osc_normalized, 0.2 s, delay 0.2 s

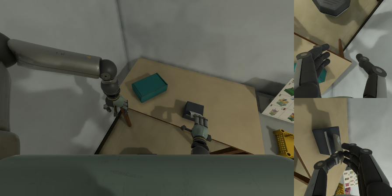R 375 -302 158, 87 -32 -37, 34 -15 93, 0, tips 0 -7 144, 23 6 145, 0 7 146, -23 4 146. L 427 178 179, 1 10 -100, -15 98 9, 69, tips 0 45 145, 23 -43 146, 0 -42 146, -23 -43 147. Base. Head 0 57. Camera 123 -1 776, 54 0 -84, 0 -100 0

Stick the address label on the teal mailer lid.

[0.000, 0.000, 0.000, 0.000, 0.000, 0.000, 1.00, 0.000, 0.000, 0.000, 0.000, 0.000, 0.000, 0.000, 0.000, 0.000, 0.000, 0.000, 0.000, 0.000, 0.000, 0.000, 0.000, 0.000, 0.000, -0.11, 0.000, 0.000, 0.000, 0.000, 0.000, 0.000, 0.000, 0.000, 0.000, 0.000, 0.000, 0.000, 0.000, 0.000, 0.000, 0.000, 0.000]
